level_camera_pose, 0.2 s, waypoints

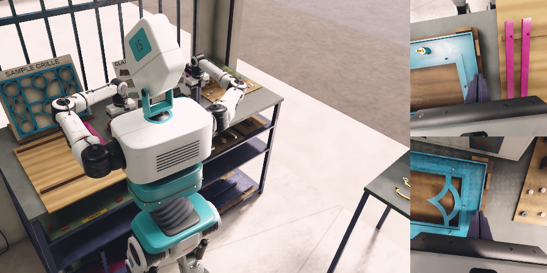R -1 1058 1663, 0 100 0, 77 0 64, 3. L -352 1057 1370, 0 100 0, -77 0 -64, 3. Base. Camera 1123, 3 61 79, 100 -4 0
R500765666500600500577500564003 L412764593500600500423500436003 B500500500

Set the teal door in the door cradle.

R500764666500600500577500564028 L412764592500600499423500436028
